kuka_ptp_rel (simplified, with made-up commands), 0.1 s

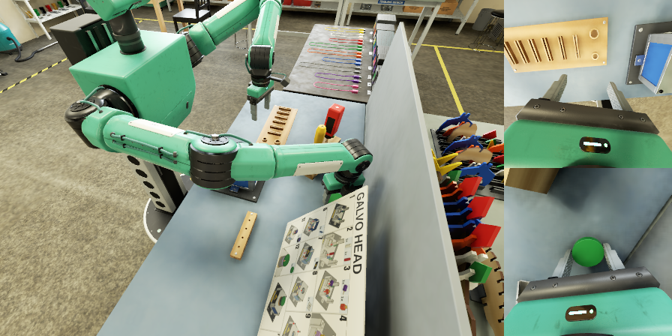R joints 95 10 -114 51 -71 75 97, 773 -100 12, 1 0 -100, 87 50 1, 59. L joints 120 39 -113 127 -73 74 65, 434 137 131, 0 -1 -100, -26 -96 1, 80. Torso joints 569. Base. Camera 669 -586 666, -24 61 -75, 94 33 -3

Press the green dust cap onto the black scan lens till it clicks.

R: PTP_REL {A1 0.02, A2 0.11, A3 -0.02, A4 0.14, A5 -0.01, A6 0.00, A7 0.02}
R: GRIP(48.9)
